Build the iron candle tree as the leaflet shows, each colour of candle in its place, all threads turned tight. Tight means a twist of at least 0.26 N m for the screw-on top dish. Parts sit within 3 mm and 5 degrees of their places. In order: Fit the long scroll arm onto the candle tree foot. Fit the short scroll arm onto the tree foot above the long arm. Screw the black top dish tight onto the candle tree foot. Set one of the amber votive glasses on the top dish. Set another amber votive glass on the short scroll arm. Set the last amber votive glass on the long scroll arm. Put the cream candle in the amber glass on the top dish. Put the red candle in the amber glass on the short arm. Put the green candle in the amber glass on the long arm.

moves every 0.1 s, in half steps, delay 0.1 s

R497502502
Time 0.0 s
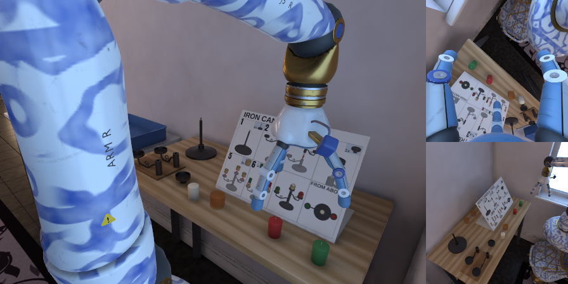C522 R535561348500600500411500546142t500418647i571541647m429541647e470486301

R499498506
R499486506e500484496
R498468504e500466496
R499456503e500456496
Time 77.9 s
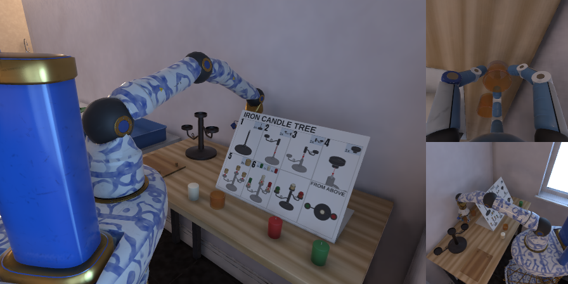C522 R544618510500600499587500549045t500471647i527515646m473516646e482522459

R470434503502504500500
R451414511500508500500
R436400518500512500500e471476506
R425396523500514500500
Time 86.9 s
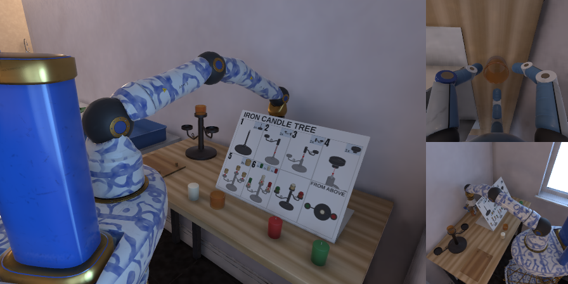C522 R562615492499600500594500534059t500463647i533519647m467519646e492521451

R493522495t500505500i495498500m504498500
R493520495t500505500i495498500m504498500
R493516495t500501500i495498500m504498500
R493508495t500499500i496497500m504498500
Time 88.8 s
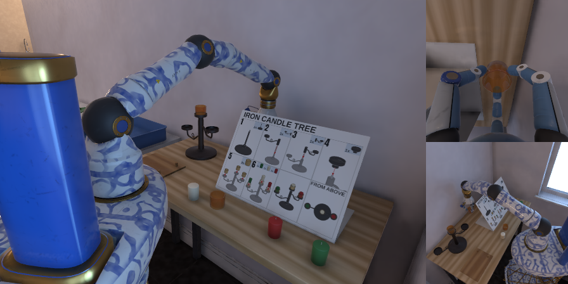C522 R552598498500600501594499534045t500470646i526515646m473516646e482508453

R392422528
R386430523498502502500
R383440520
R385458519498502500500
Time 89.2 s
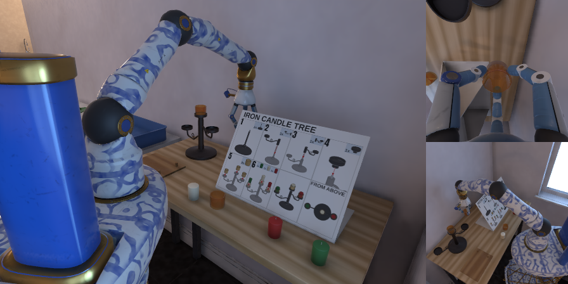C522 R530582505501600501594499533045t500470646i526515646m473516646e466493451

R389472518
R407486514
R429494512
R452500506
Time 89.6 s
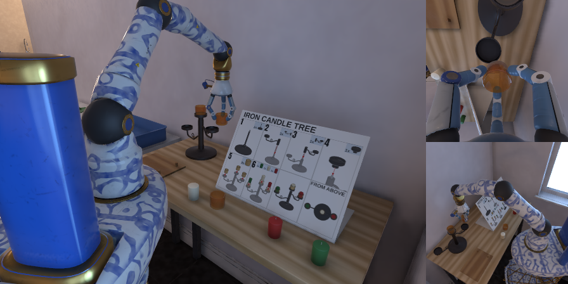C522 R509575509501600501595499532045t500470646i526515646m473516646e452485448

R472500502
R484500500
hold
R493502497
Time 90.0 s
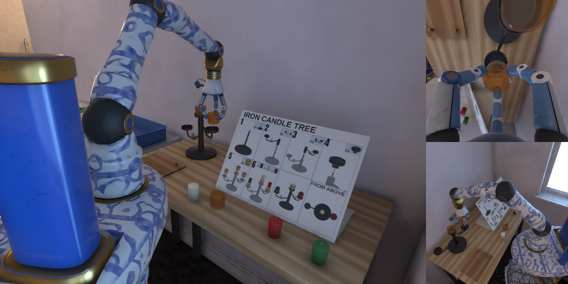C522 R502575511501600501595499532045t500470646i526515646m473516646e449483448

Ri489494496m511495496
hold
hold
hold
hold
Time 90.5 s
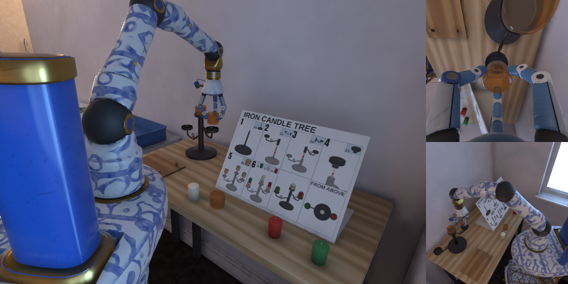C522 R502575511500600500595499532045t500471646i526515646m473517646e449484448

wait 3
R492506500498502500500
R488514503494502501500
R491526504
R494534501498500500500
R497530497
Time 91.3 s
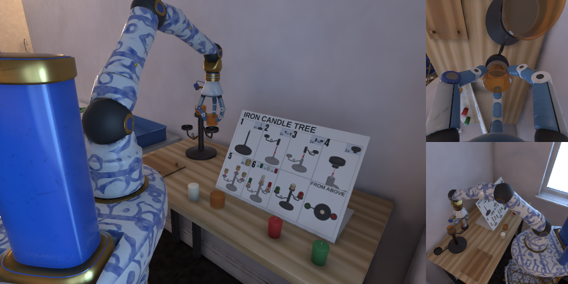C522 R501578512500600498595501531045t500471646i526515646m473517646e449486450

R497520495
R495512497
R495506497
hold
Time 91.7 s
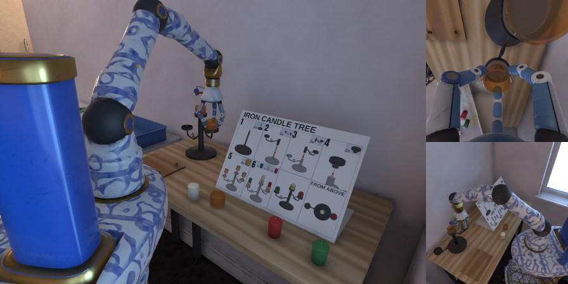C522 R501583511499600497595502531045t500471646i526515646m473517646e450487452

hold
hold
R498504498i488495496m510494497
R498506498t500506498i491496497m508496498
R495506497t500502499i497499499m503499499
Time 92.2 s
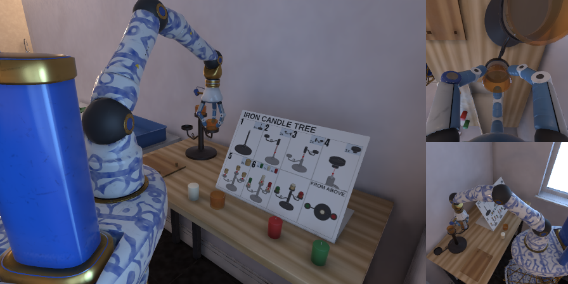C522 R501583511499600498595501531044t500471646i526515646m473517646e450487452

R495506497t500499500i501500500m500501500
Rt500499500i502500500m499501500
R497500497t500498500i502500500m499501500
R497478497t500498500i502501500m498501500
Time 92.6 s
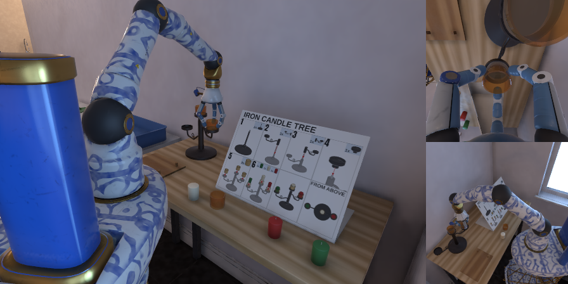C522 R501584511499600498595501531047t500469646i527516646m472518646e450488452

R497456497t500497500i502501500m498501500
R496446493t500491500i507504500m493503500
R497444486t500490500i508505500m492503500
R504450472
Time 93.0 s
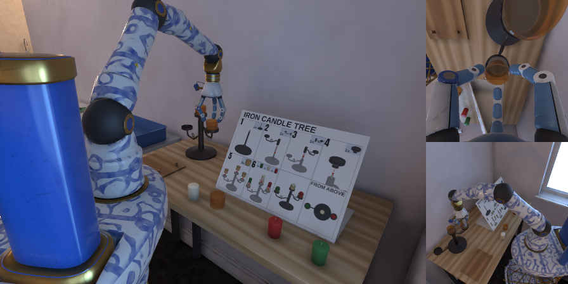C522 R501576511499600498595501531055t500465646i530518646m469519646e449485449

R509458455500498500500
R515468429500496500500
R522478407500494498500
R527490390500494498500
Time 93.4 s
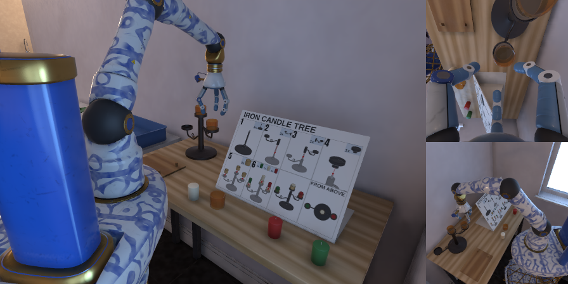C522 R503567502499600498594501533069t500457646i536522646m463521646e449478441

R527504383500492500500
R530516379500490500500
R529528381498490500500
R529536381498492498500
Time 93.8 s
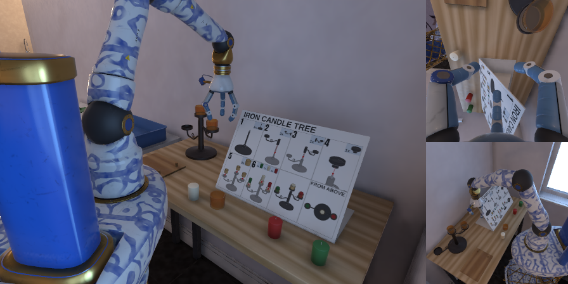C522 R510568479500600499592501539069t500457646i537522646m463521646e449471427

R528542385500492498500
R528548387500492500500
R529552389500490500500
R529556389500490498500
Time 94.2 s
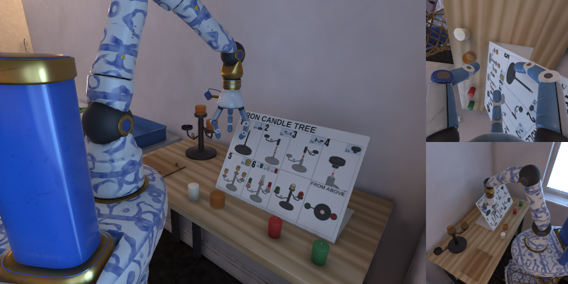C522 R516576455500600500589500545069t500457646i537522646m463521646e452468419

R527556392500492498500
R530558393500492498500
R530558395500492498500
R531556399500492498500
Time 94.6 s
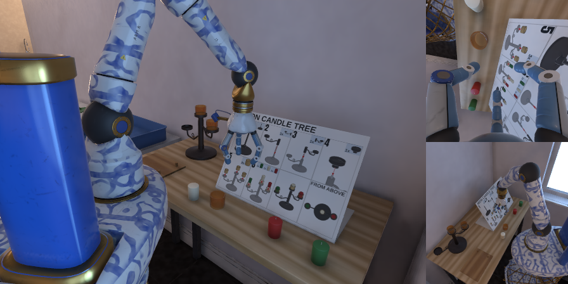C522 R523589432500600500586500551069t500457646i537522646m463521646e459470417

R527550408
R521540428
R515528448500498498500
R506514472
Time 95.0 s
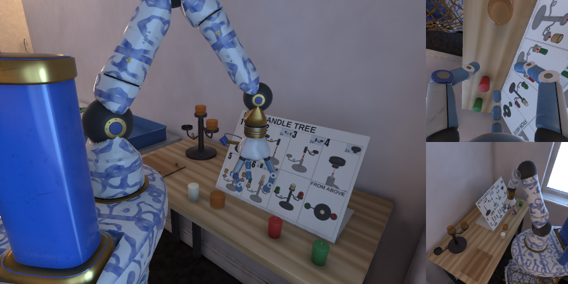C522 R529599413500600500584500554069t500457646i537522646m463521646e471474414

hold
R498500498
R498500498
hold
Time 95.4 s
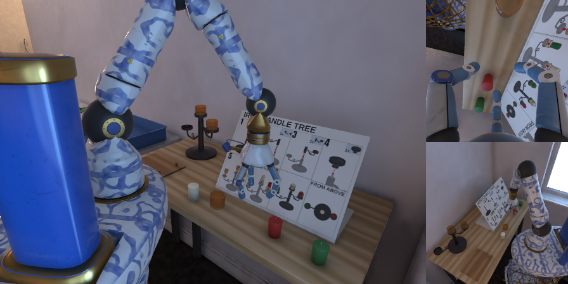C522 R530601410500600500584500555069t500457646i537522646m463521646e473474413

hold
B502504500
B508514500
B516527500
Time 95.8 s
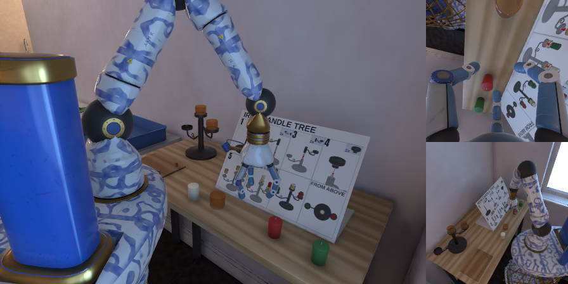C522 R529601410500600500584500555069t500457646i537522646m463521646e473474414

B523538500
B526545500
B526545500
B523539500
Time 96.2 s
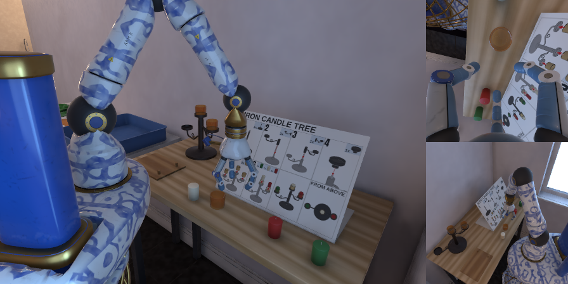C522 R514601422500600500584500555069t500457646i537522646m463521646e459474424

B518529500
B509515500
hold
hold
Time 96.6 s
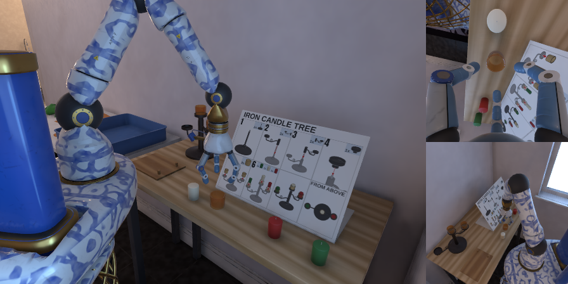C522 R504601429501600500584499555069t500457646i537522646m463521646e448474433

hold
hold
hold
hold
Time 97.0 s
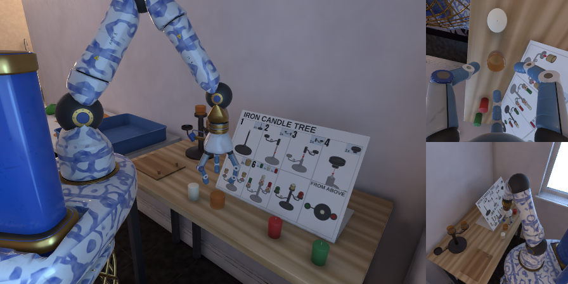C522 R505601429500600500584500555069t500457646i537522646m463521646e448474433

hold
R496516499
R497530497
R499540496
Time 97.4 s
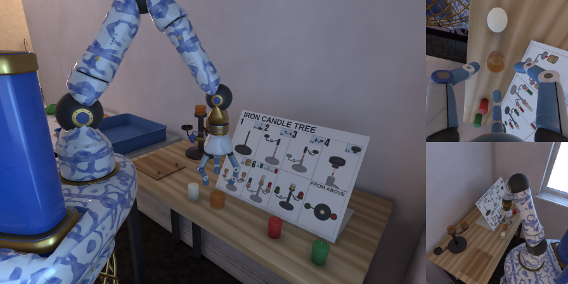C522 R504603429500600500584500555069t500457646i537522646m463521646e449475433

R499540496
R499532496500500500500
R497520497
R497510497
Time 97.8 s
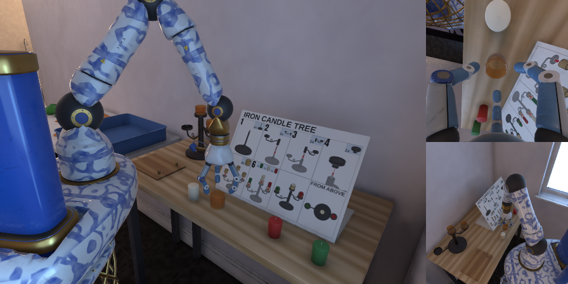C522 R505610429500600500584500555069t500457646i537522646m463521646e455479434

hold
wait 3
R496510499t500505500i496497500m504498500
R496520499
R495524497
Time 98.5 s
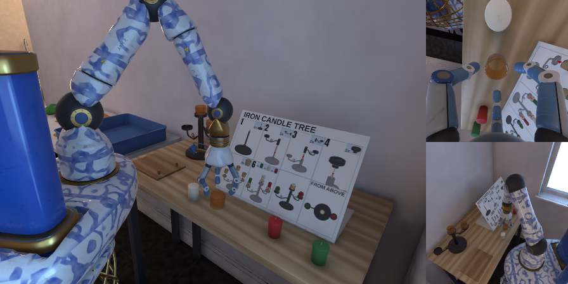C522 R505611429500600500584500555068t500458646i536521646m463521646e456480434

R495524497t500505500i496498500m504498500
R495524497i496498500m504498500
R496524499t500504500m504498500
R498520498t500504500i497498500m504498500
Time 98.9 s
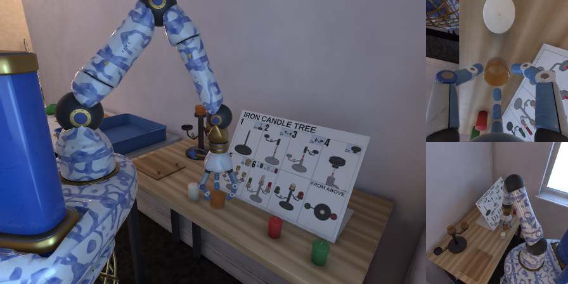C522 R504616429500600500584500555056t500465646i531518646m468519646e460482434

R497516497t500504500i497498500m504498500
R497510497t500504500i497498500m503498500
Rt500499500i497498500m503498500
Rt500498500i501500500m503498500
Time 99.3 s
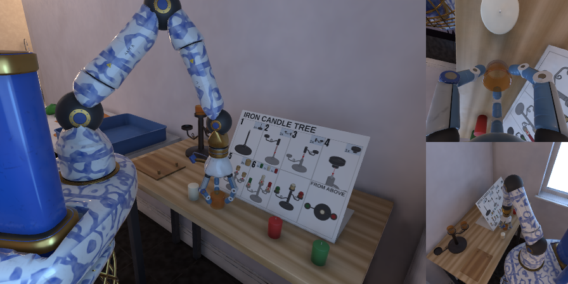C522 R505620429500600500584500555048t500469646i528516646m472516646e462484434

Rt500502500i499499500m501499500
Rt500507498i494497498m505497498
Rt500510498i489494497m509495497
R496500499t500509497i489494496m511494496
R496488499
R496476499
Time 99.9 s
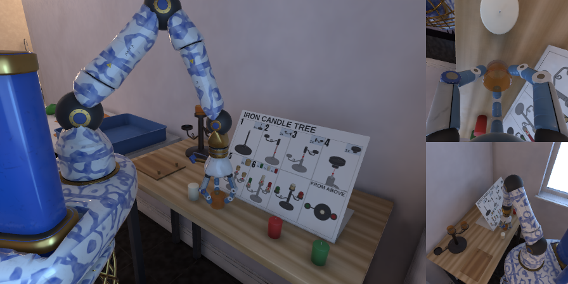C522 R504620429500600500584500555045t500470646i527516646m474515646e462484434

R495464505
R491458516
R485456534
R477458554
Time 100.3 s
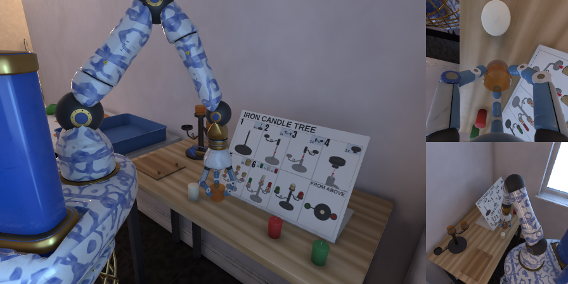C522 R504612431500600500584500555045t500470646i527516646m474515646e456480435

R466462579
R456466598500498500500
R448472608
R445476613
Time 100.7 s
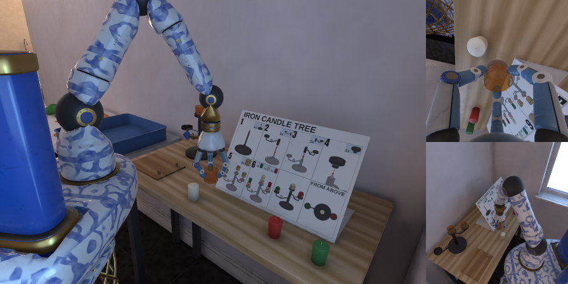C522 R498604447500600500583500555044t500470646i527516646m474515646e444475440

R443478611500498502500
R441478611
R438478610500498500500
R438478610
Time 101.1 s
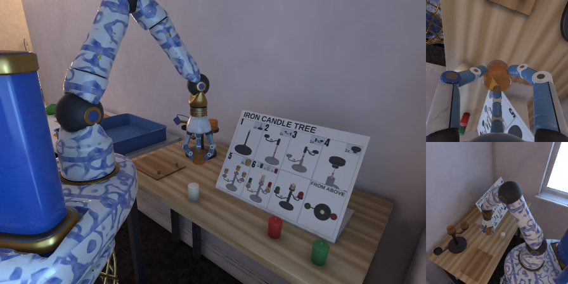C522 R487599471500600500583500556044t500470646i527516646m474515646e433474448

R438478608502498500500
R440478608
R440478608500498502500
R441478611
